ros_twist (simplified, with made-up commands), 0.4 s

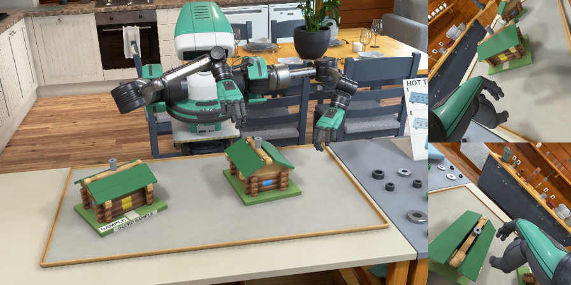R 491 53 1052, 5 2 -100, 99 15 5, 44, tips 15 17 124, 24 76 125, 6 77 125, -10 40 63, -22 40 57. L 439 373 909, 1 1 -100, -61 79 0, 31, tips 15 -24 124, 23 -70 126, 7 -70 125, -10 -41 66, -21 -39 59. Base. Camera 1852 -193 1627, -90 11 -42, 14 99 -4

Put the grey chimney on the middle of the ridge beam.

right_twist: {linear: {x: -0.070, y: -0.156, z: 0.014}, angular: {x: 0.00, y: 0.00, z: 0.00}}
right_gripper: {position: 0.060}
right_thumb: {thumb_x: -0.001, thumb_y: -0.005, thumb_z: 0.000}
right_index: {index_x: 0.000, index_y: 0.005, index_z: 0.000}
right_middle: {middle_x: 0.000, middle_y: 0.005, middle_z: 0.000}
right_ring: {ring_x: 0.000, ring_y: 0.000, ring_z: 0.005}
right_little: {little_x: 0.000, little_y: 0.000, little_z: 0.004}
left_twist: {linear: {x: 0.000, y: 0.000, z: 0.000}, angular: {x: 0.00, y: 0.00, z: 0.00}}
left_gripper: {position: 0.031}
left_thumb: {thumb_x: 0.000, thumb_y: 0.000, thumb_z: 0.000}
left_index: {index_x: 0.000, index_y: 0.000, index_z: 0.000}
left_middle: {middle_x: 0.000, middle_y: 0.000, middle_z: 0.000}
left_ring: {ring_x: 0.000, ring_y: 0.000, ring_z: 0.000}
left_little: {little_x: 0.000, little_y: 0.000, little_z: 0.000}
cmd_vel: {linear: {x: 0.000, y: 0.000}, angular: {z: 0.000}}
